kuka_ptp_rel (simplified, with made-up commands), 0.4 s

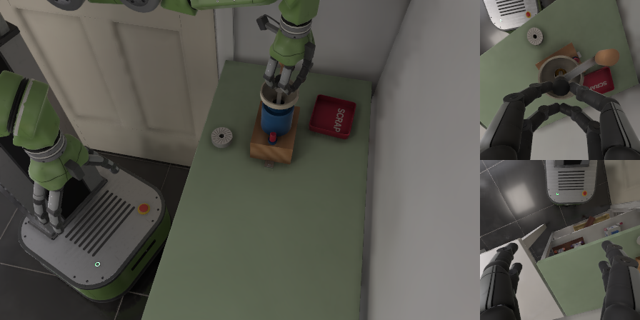R joints -17 -49 94 73 105 164 32, 374 -109 236, 0 0 -100, 0 100 0, 126, tips 18 -74 147, 18 74 147, -18 74 147, -18 -74 147. L joints 16 12 74 19 130 135 12, 569 339 236, 0 0 -100, 19 98 -1, 21, tips 18 20 146, 18 -18 146, -18 -6 142, -18 6 142. Torso joints 741. Base. Camera 824 -255 918, -29 45 -84, 85 53 0

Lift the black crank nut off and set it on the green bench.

R: PTP_REL {A1 0.08, A2 -0.21, A3 0.48, A4 -0.24, A5 -0.10, A6 0.13, A7 -0.20}
L: PTP_REL {A1 1.45, A2 0.15, A3 -5.66, A4 8.93, A5 -4.52, A6 5.81, A7 42.49}
L: GRIP(4.1)
L: SET_thumb({thumb_x -0.2, thumb_y -17.5, thumb_z -14.8})
L: SET_index({index_x 0.0, index_y 20.1, index_z -21.9})
L: SET_middle({middle_x 0.0, middle_y 19.2, middle_z -17.2})
L: SET_ring({ring_x 0.0, ring_y -18.6, ring_z -17.8})
SET_torso({t1 -1.4})
